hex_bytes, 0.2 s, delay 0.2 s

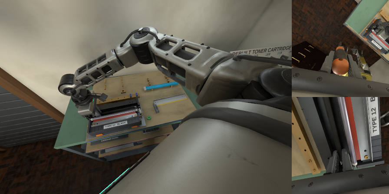R -245 446 248, 7 100 2, 22 0 -98, 11. L -378 130 7, 0 100 0, 79 0 61, 33. Base. Head -38 51. Camera 500, 0 78 63, 100 0 0

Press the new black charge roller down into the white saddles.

80A8108018067DA835FFF800800800800800800FF4800800800800800
